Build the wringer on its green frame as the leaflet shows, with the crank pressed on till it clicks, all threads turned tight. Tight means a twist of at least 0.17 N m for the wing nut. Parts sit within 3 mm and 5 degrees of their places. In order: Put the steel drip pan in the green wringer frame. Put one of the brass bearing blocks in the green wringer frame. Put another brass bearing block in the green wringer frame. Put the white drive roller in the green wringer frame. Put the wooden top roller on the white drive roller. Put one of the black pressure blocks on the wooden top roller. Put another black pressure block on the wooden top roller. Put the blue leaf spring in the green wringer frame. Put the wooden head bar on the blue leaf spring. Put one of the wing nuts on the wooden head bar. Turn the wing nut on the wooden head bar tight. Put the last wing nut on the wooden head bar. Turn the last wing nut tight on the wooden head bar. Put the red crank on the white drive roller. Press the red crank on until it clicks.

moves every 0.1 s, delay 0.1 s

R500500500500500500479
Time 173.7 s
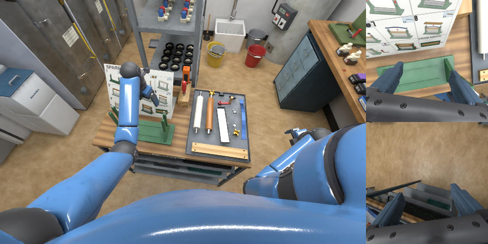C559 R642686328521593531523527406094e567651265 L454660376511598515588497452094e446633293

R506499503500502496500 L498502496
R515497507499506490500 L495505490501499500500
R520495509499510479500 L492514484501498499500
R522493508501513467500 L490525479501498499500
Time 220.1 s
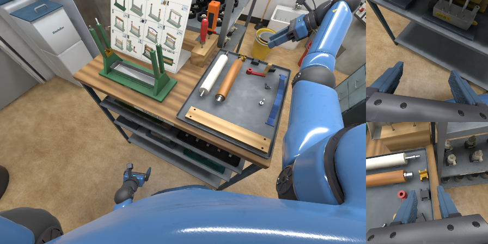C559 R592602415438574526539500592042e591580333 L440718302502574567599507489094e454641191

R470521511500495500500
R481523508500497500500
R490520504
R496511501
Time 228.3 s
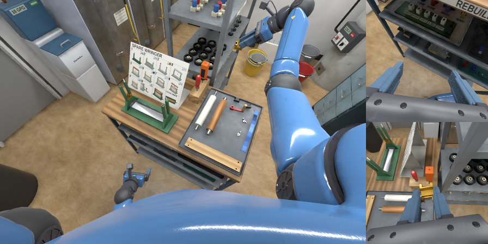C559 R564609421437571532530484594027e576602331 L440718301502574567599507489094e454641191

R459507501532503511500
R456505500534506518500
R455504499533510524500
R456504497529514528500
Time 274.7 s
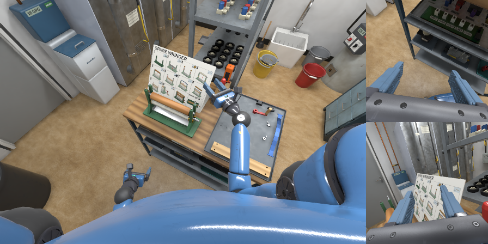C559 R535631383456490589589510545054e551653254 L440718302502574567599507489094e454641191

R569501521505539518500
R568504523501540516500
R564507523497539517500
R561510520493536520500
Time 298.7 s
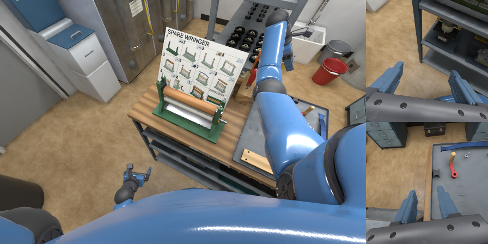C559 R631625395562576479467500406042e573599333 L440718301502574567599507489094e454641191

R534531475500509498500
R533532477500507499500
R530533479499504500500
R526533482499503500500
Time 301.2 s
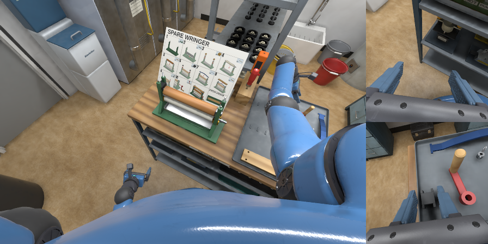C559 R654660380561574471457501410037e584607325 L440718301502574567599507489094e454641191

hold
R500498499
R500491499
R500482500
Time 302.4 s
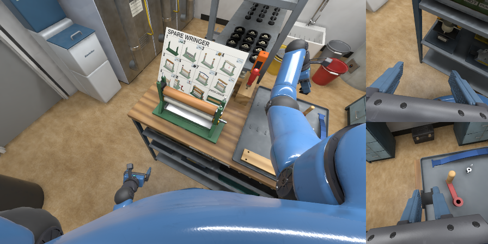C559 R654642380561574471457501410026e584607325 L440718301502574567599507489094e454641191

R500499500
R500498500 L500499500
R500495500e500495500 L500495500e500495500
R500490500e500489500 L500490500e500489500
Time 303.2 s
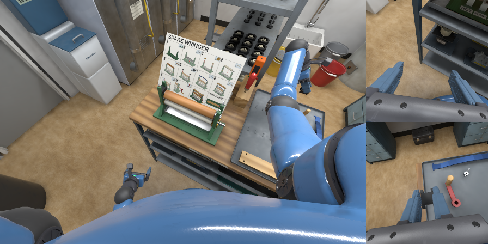C559 R654641380561574471457501410026e584607325 L440717301502574567599507489094e454641191

R499476500e500478501 L500475499e501479498
R500480500e500479500 L500480500e500480500
R500479500e500479500 L500479501e500480500
R500479500e500479500 L500479501e500480500
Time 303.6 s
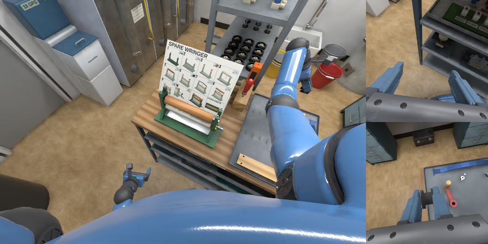C559 R654640380561574471457501410026e584608325 L440716301502574567599507489094e454641190

R500480500e500479500 L500480500e500480500
R500479500e500479500 L500480500e500480500
R500480500e500480500 L500480500e500480500
R500480499e500480500 L500480500e501480500
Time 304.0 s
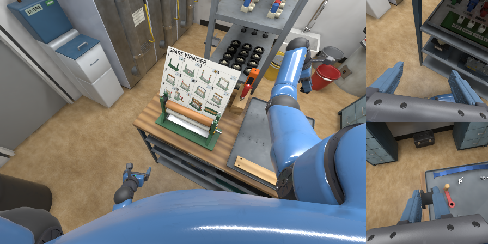C559 R654640380561574471457501410026e584608325 L440716301502574567599507489094e454641190

R500479499e500479500 L500479500e501479500
R500478500e500478500 L500479499e500479500
R500480500e500479500 L500480499e500479500
R500479500e500479500 L500479500e500479500
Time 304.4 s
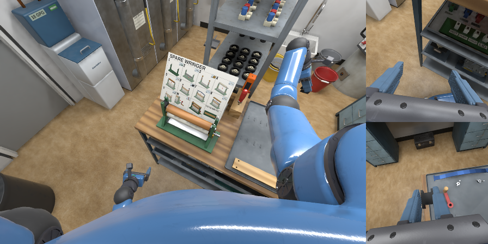C559 R654640380561574471457501410026e584608325 L440716301502574567599507489094e454641190

R499478500e500479500 L500478500e500479500
R499479500e500479500 L500479500e500480500
R500480500e500480500 L500480500e500480500
R500480499e500480500 L500480500e500480500
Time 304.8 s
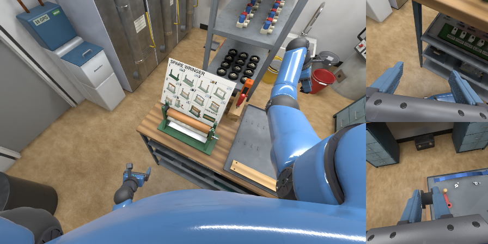C559 R654640380561574471457501410026e584607325 L440716301502574567599507489094e454640190

R500480499e500479500 L500481500e500480501
R500484500e500479500 L500484500e500480502
R500489500e500484500 L499489500e500485502
R500494500e500492500 L499494500e500493501
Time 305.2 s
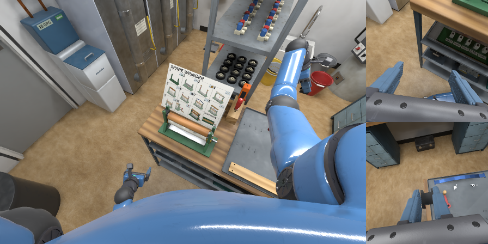C559 R654642380561574471456501410026e584607325 L440718302502574567599507489094e454641191

hold
hold
hold
hold
R489499495
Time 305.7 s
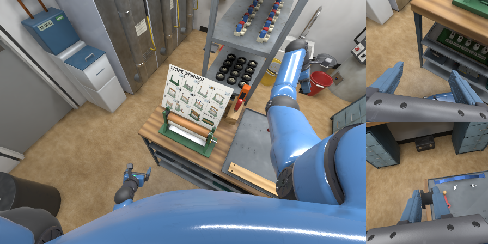C559 R654642380561574471457501410026e584607325 L440718301502574567599507489094e454641191

R478500490500499500500
R467502486499496500500
R459502484499492500500
R456503483500488500500
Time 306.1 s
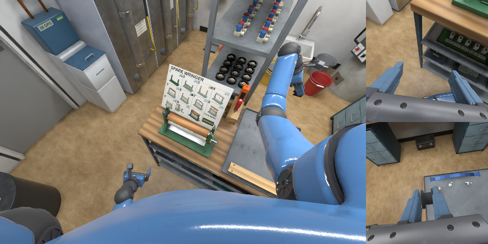C559 R640643374562574476463501407026e575622317 L440718301502574567599507489094e454641191

R457503484500484500500
R459503485499482500500
R460503486499482500500
R461503486499482500500
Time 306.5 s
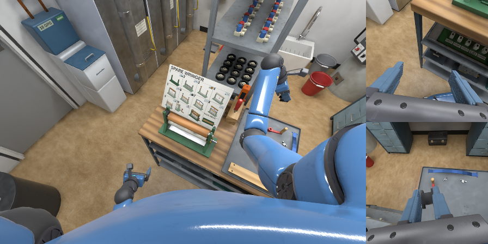C559 R624644368566574490485501401026e567634307 L440718301502574567599507489094e454641191

R461503487499482500500
R461503487500481500500
R460503487500481500500
R460503487500482500500
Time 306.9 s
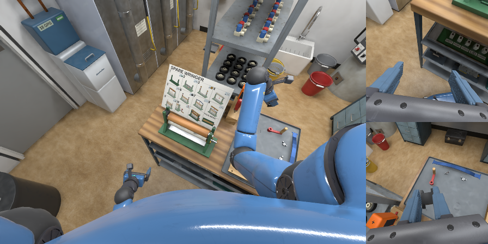C559 R604645361566574512517501402026e556646288 L440718301502574567599507489094e454641191

R460503487499482500500
R460503487499481500500
R460503487500481500500
R459504487500482500500
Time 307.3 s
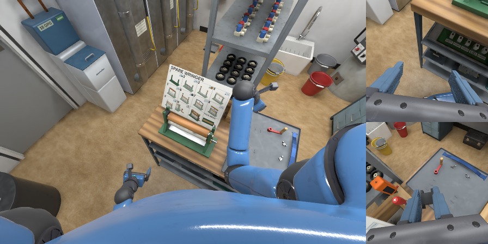C559 R586646355560574530545500411026e551651274 L440718301502574567599507489094e454641191

R459504487500482500500
R459503487500481500500
R458503486500481501500
R458503486500482501500
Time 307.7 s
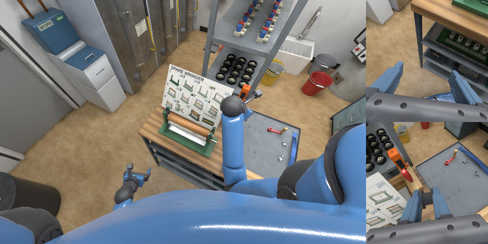C559 R567648349550574546568500427026e550653259 L440718301502574567599507489094e454641191

R458503486500482500500
R455504485499482500500
R453505484499484500500
R456510485500489500500
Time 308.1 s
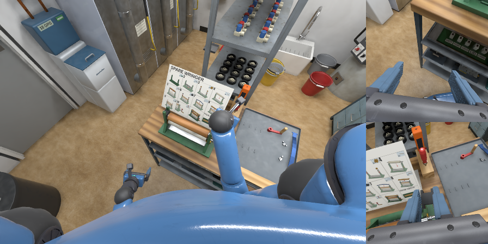C559 R548649342536574557585499447026e552653249 L440718301502574567599507489094e454641191

R463515487500493501500
R479518493
R493518498
R499512500 L501500500
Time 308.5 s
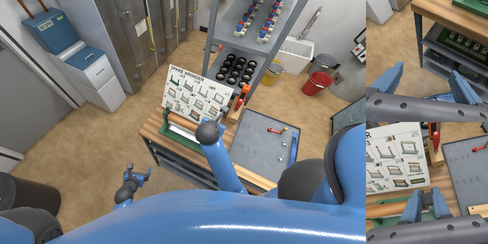C559 R538656338532574559588500452026e556652245 L440718301502574567599507489094e454641191

hold
hold
R500500500
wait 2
R501505501
R501510501
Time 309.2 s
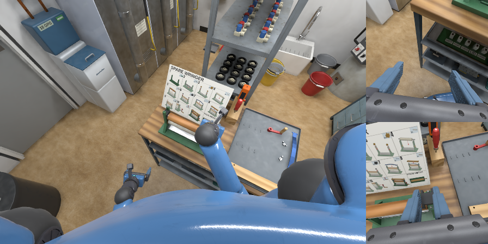C559 R538658338532574559588500452026e556652244 L440718301502574567599507489094e454641191

R501514501501500500500
R500515500
R500511500
R500507500
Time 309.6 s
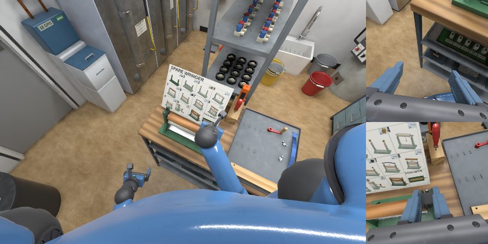C559 R538664339532574560588500452026e558652241 L440718301502574567599507489094e454641191

R500505500
R500505500
R500505500
R500504500
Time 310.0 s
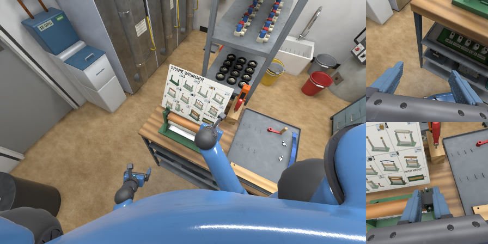C559 R538667339532574560588500452026e559652240 L440718301502574567599507489094e454641191

R500503500
hold
hold
hold
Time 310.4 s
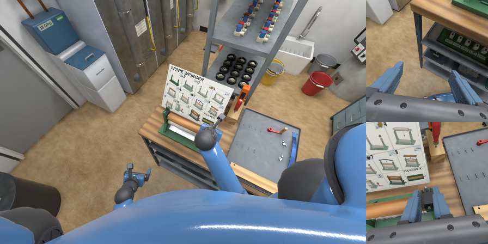C559 R538668339532574560588500452026e559652240 L440718301502574567599507489094e454641191

R500505500
R500511500
R501516499
R501517499
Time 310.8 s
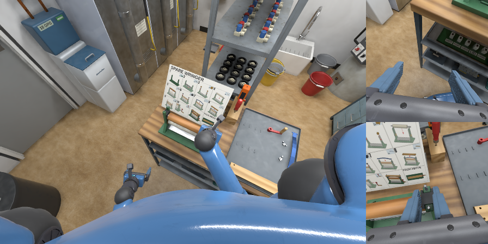C559 R538672339532574560588500452026e560651239 L440718301502574567599507489094e454641191

R501515500
R501511500
R500506500
hold
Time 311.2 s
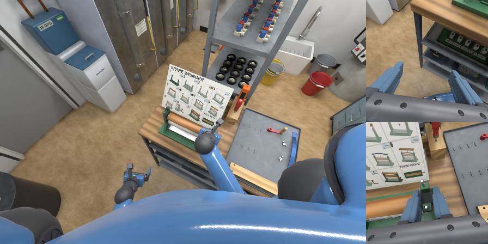C559 R538677339532573560588501452026e561651238 L440718302502574567599507489094e454641191

hold
hold
R501502500499500500511
hold
hold
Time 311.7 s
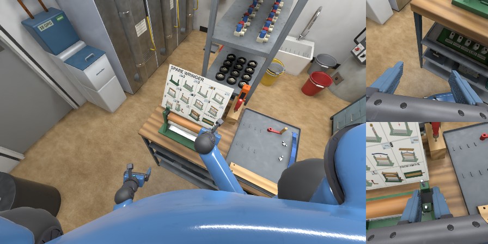C559 R538677339532573560588501452026e561651237 L440718301502574567599507489094e454641191

hold
R500500500
hold
R499494498
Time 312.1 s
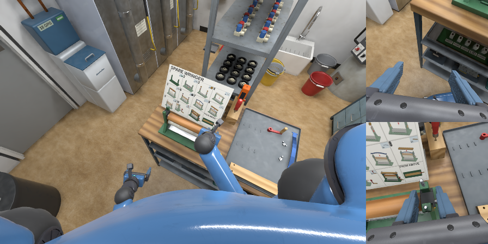C559 R538677338532574559588500452037e560651237 L440718301502574567599507489094e454641191

R498484496
R500474495
R505467495
R520469501
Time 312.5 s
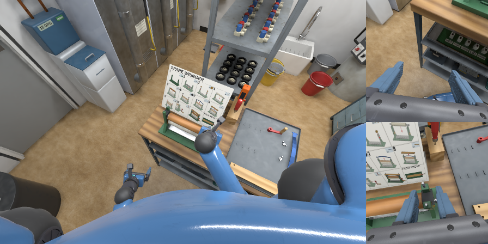C559 R539667336532574559588500452037e560651238 L440718301502574567599507489094e454641191

R540478510
R553487516501503499500
R557492518503508498500
R558493518507513496500
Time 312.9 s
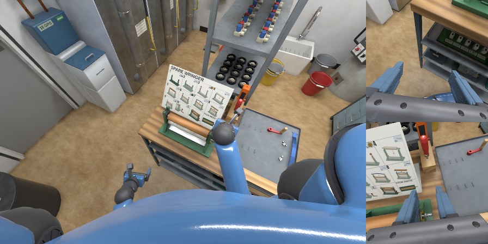C559 R559660342536573559585500448037e554652238 L440718301502574567599507489094e454641191

R559494517512517491500
R558494516516518486500
R554495514519515482500
R552496513520511479500
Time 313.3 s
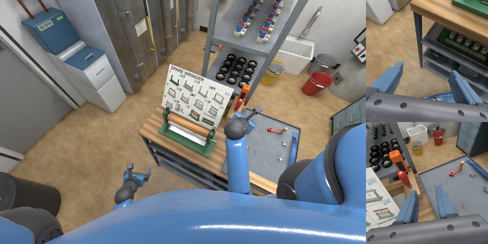C559 R585657349562550561570500429037e551652238 L440718301502574567599507489094e454641191

R554497512519508477500
R555500511516504476500
R555505510512499477500
R554512508506495481500
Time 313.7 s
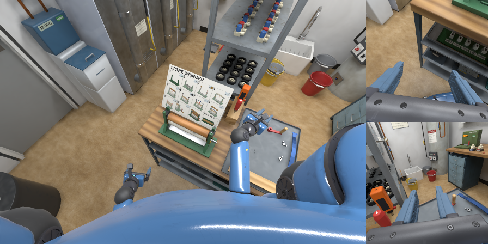C559 R610657355576510564564495424037e548652239 L440718301502574567599507489094e454641191

R553518505501492486500
R543520502498491492500
R528517499497493498500
R518513498498495501500
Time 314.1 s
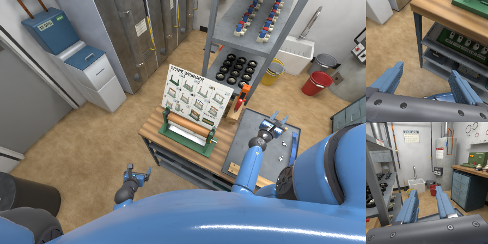C559 R627663356570501571571486431037e546653245 L440718301502574567599507489094e454641191

R515511498498496501500
R515511498497496501500
R516511498498496501500
R520513494497496502500
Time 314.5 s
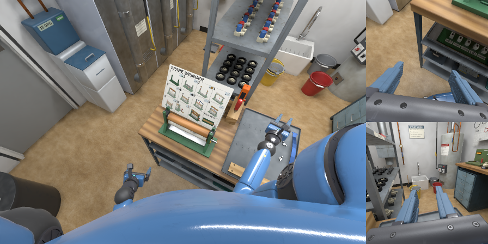C559 R635668355565504576575484436037e547653248 L440718301502574567599507489094e454641191

R525519488495494504500
R528521484494493506500
R529523477491493508500
R530527467486492510500
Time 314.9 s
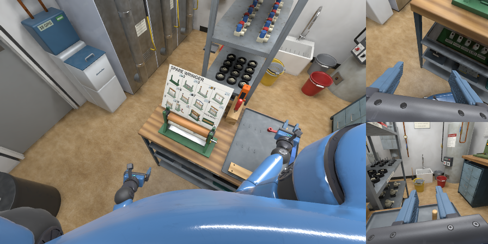C559 R646676349557514581582485445037e550653252 L440718301502574567599507489094e454641191

R529531459482493513500
R526532454480496517500
R521534458481500517500
R518537467485502516500
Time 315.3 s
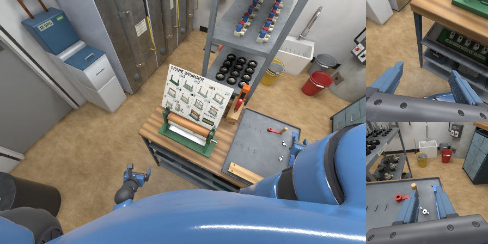C559 R659692329543550575589492455037e560652257 L440718301502574567599507489094e454641191

R514534481490502512500
R509528494495501508500
R504518500498500505500
R501507501
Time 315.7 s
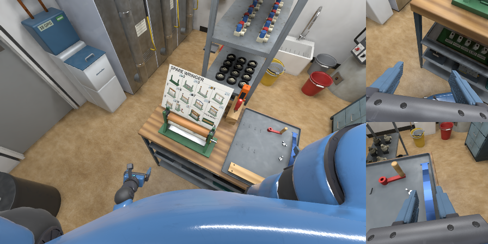C559 R663704324536563569589500454037e568651259 L440718301502574567599507489094e454641191

R499501500499500500500
hold
hold
R500504502
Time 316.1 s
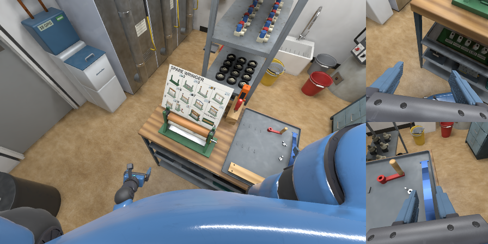C559 R663704324536563569589500454037e568651259 L440718301502574567599507489094e454641191

R500511505500501500500
R500517506
R502519506
R502517505
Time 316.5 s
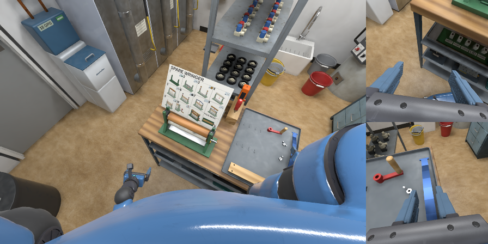C559 R663710326536563569588500453037e569651260 L440718301502574567599507489094e454641191

R501513503
R501507502
hold
hold
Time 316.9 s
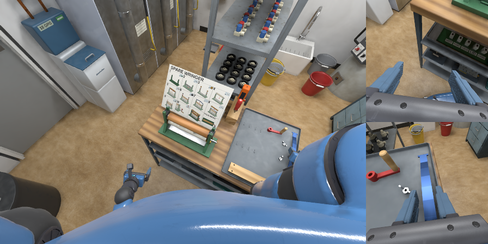C559 R664715327536563568588500453037e573650261 L440718301502574567599507489094e454641191

hold
hold
R500500500500500500463
hold
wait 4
